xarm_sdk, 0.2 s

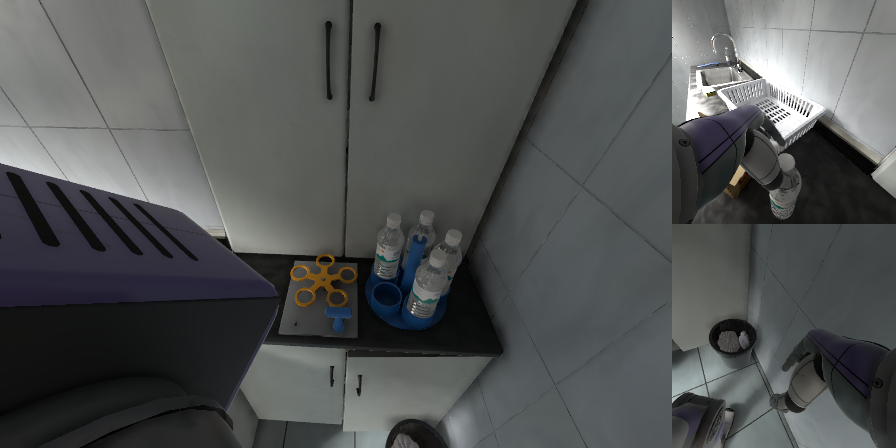R 116 -227 605, -14 24 -96, 95 -24 -20, 25, tips 15 19 125, 15 75 126, 7 44 74, -10 40 66. L 28 606 1049, 53 19 -83, 35 -94 1, 29, tips 15 -16 124, 15 -77 126, 6 -43 74, -10 -40 66. Base. Head 40 40. Camera 66 55 1445, 59 49 -64, 64 -77 0
right.set_servo_cartesian([115.9, -226.8, 605.1, -168.2, -11.4, 73.2])
right.set_gripper_position(222)
right.move_thumb(14.8, 19.2, 124.5)
right.move_index(15.1, 74.7, 125.6)
right.move_middle(6.5, 43.9, 73.7)
right.move_ring(-10.4, 40.0, 66.3)
left.set_servo_cartesian([28.4, 606.4, 1048.8, 179.7, -34.2, 20.5])
left.set_gripper_position(259)
left.move_thumb(15.2, -16.0, 124.3)
left.move_index(15.1, -77.2, 125.6)
left.move_middle(6.2, -43.5, 74.1)
left.move_ring(-10.0, -40.4, 66.1)
base.move(0.0, 0.0, 0.0)
head.move(40.0, 40.1)

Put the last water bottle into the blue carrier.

right.set_servo_cartesian([115.9, -226.9, 605.1, -168.2, -11.4, 73.2])
right.move_thumb(15.0, 19.5, 124.7)
right.move_index(15.0, 74.6, 125.6)
right.move_middle(6.5, 44.0, 73.9)
right.move_ring(-10.4, 40.0, 65.5)
left.set_servo_cartesian([28.2, 609.0, 1029.9, 179.8, -34.5, 20.4])
left.set_gripper_position(211)
left.move_thumb(15.2, -19.6, 124.3)
left.move_index(15.1, -71.5, 125.6)
left.move_middle(6.2, -43.3, 74.0)
left.move_ring(-9.9, -40.4, 66.2)
base.move(-0.2, -0.1, 0.0)
